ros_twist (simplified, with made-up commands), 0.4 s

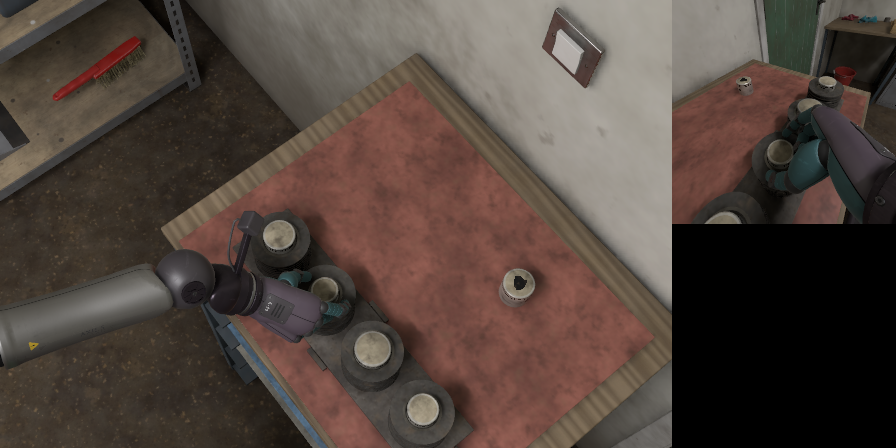R 548 241 95, 56 19 -80, 34 -94 2, 36, tips 16 11 124, 15 82 125, 7 44 73, -10 40 64, -22 39 57. Camera 344 -130 1329, 21 34 -92, 84 -54 -1

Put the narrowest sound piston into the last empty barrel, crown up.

twist: {linear: {x: -0.006, y: -0.003, z: 0.131}, angular: {x: 0.00, y: 0.00, z: 0.00}}
gripper: {position: 0.040}
thumb: {thumb_x: 0.000, thumb_y: -0.004, thumb_z: 0.000}
index: {index_x: -0.001, index_y: 0.004, index_z: 0.000}
middle: {middle_x: -0.001, middle_y: 0.002, middle_z: 0.003}
ring: {ring_x: 0.000, ring_y: 0.000, ring_z: 0.000}
little: {little_x: 0.002, little_y: -0.001, little_z: 0.003}
